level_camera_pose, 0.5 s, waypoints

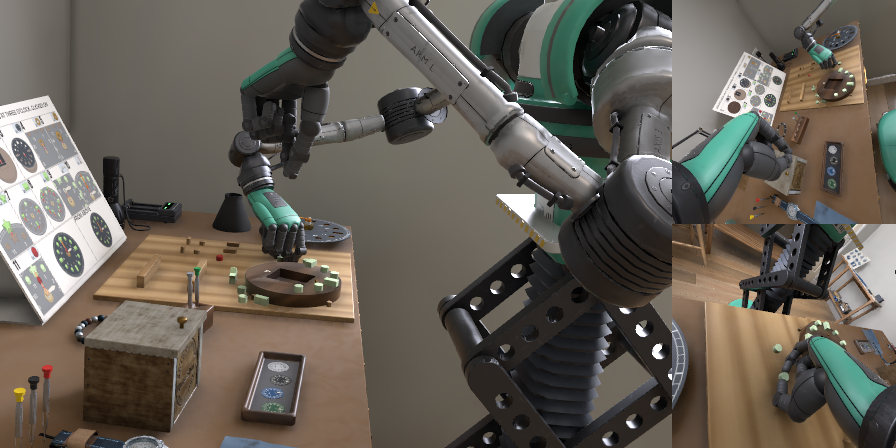R -63 419 1265, -1 100 -1, 76 0 -65, 4, tips 18 33 106, 19 59 108, 6 44 63, -10 42 57, -22 41 51. L -37 145 777, 0 100 0, 59 0 -81, 0, tips 14 -41 123, 18 -52 126, 6 -44 68, -10 -42 60, -21 -40 54. Base. Camera 1206, 2 26 97, 100 -10 0
R484605566499600499576500435004t500500500i500500500m500500500r500500500l500500500 L491536444500600500559500419000t500500500i500500500m500500500r500500500l500500500 B500500500

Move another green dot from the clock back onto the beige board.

R486599564499600499580500440013t500495500i499507499m500500510r500499504l501499505 Lt501497499i501503500m500500499
